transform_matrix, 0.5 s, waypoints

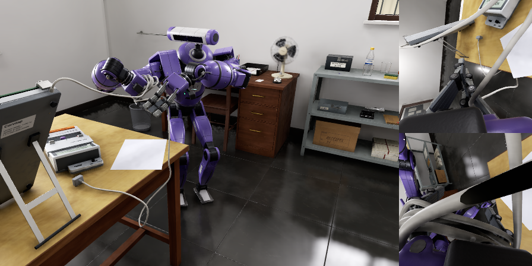R 517 -304 980, -23 71 -66, 4 -67 -74, 106. L 765 -351 1018, 40 -79 -47, -62 14 -77, 0. Camera 1815 -473 1376, -88 26 -40, 28 96 1
right matrix: 0.972 0.038 -0.231 0.517 0.196 -0.671 0.715 -0.304 -0.127 -0.740 -0.660 0.980; gripper: 0.106
left matrix: -0.671 -0.623 0.402 0.765 -0.601 0.138 -0.788 -0.351 0.435 -0.770 -0.467 1.018; gripper: 0.000

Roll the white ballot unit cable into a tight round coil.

right matrix: 0.996 -0.089 -0.018 0.532 -0.068 -0.858 0.508 -0.371 -0.061 -0.505 -0.861 0.931; gripper: 0.108
left matrix: -0.641 -0.430 0.636 0.744 -0.682 -0.061 -0.729 -0.341 0.352 -0.901 -0.254 1.050
